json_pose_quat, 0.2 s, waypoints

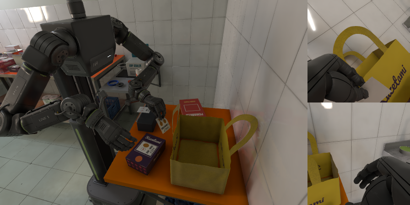R 402 -312 235, 44 44 -78, 77 -63 8, 34, tips 13 16 104, 18 62 105, 3 62 105, -11 63 103, -23 65 92. L 435 -93 161, 52 -25 -82, -74 35 -58, 0, tips 13 -33 105, 18 -44 105, 3 -43 106, -10 -38 102, -23 -40 92. Base. Camera 638 -658 622, -32 78 -53, 94 33 -8
{"right": {"position": [0.402, -0.312, 0.235], "rotation": [0.107, -0.846, -0.417, -0.314], "gripper": 0.034, "thumb": [0.013, 0.016, 0.104], "index": [0.018, 0.062, 0.105], "middle": [0.003, 0.062, 0.105], "ring": [-0.011, 0.063, 0.103], "little": [-0.023, 0.065, 0.092]}, "left": {"position": [0.435, -0.093, 0.161], "rotation": [0.161, -0.511, 0.805, -0.255], "gripper": 0.000, "thumb": [0.013, -0.033, 0.105], "index": [0.018, -0.044, 0.105], "middle": [0.003, -0.043, 0.106], "ring": [-0.010, -0.038, 0.102], "little": [-0.023, -0.040, 0.092]}, "base": [0.000, 0.000, 0.000]}

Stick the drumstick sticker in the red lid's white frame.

{"right": {"position": [0.401, -0.310, 0.236], "rotation": [0.105, -0.847, -0.418, -0.310], "gripper": 0.035, "index": [0.018, 0.062, 0.106], "ring": [-0.011, 0.063, 0.102]}, "left": {"position": [0.435, -0.091, 0.162], "rotation": [0.163, -0.509, 0.806, -0.254], "thumb": [0.013, -0.039, 0.103], "index": [0.018, -0.041, 0.105], "middle": [0.003, -0.041, 0.105], "ring": [-0.011, -0.039, 0.103]}, "base": [0.004, -0.002, -0.011]}
